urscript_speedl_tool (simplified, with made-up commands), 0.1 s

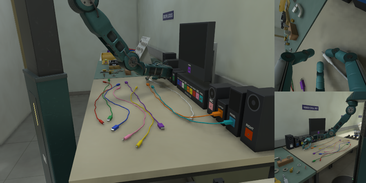R 81 327 1360, -29 58 76, 18 81 -55, 31, tips 0 -25 152, 20 12 152, -20 12 152. Base. Camera 1210, -1 30 95, 100 3 0

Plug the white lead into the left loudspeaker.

speedl(in_tool([0.000, 0.000, 0.000, -0.64, 0.01, -0.05]), a=5)
rq_move(189)
set_thumb([0.000, 0.000, 0.000])
set_index([0.000, 0.000, 0.000])
set_middle([0.000, 0.000, 0.000])
set_base([0.000, 0.000, 0.00])
